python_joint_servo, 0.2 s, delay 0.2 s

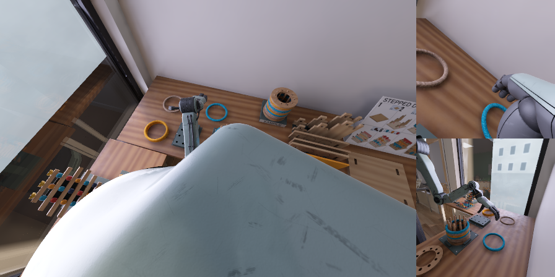R joints 52 12 107 -11 -82 15, 407 -458 941, -1 -2 -100, 35 -94 2, 115, tips 20 -36 134, 27 148 134, 5 148 134, -16 149 130. Torso joints 713. Base. Head -57 64. Camera 63 -52 1672, 24 -37 -90, -84 -54 0
arm.servo_j([0.910, 0.202, 1.872, -0.199, -1.440, 0.265])
arm.gripper.move(0.115)
arm.move_thumb(0.020, -0.036, 0.134)
arm.move_index(0.027, 0.148, 0.134)
arm.move_middle(0.005, 0.148, 0.134)
arm.move_ring(-0.016, 0.149, 0.130)
torso.move(0.713)
base.move(0.000, 0.000, 0.000)
head.move(-0.999, 1.119)

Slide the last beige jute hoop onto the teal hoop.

arm.servo_j([0.794, 0.335, 1.577, -0.264, -1.296, 0.403])
arm.move_thumb(0.020, -0.036, 0.133)
arm.move_ring(-0.016, 0.148, 0.130)
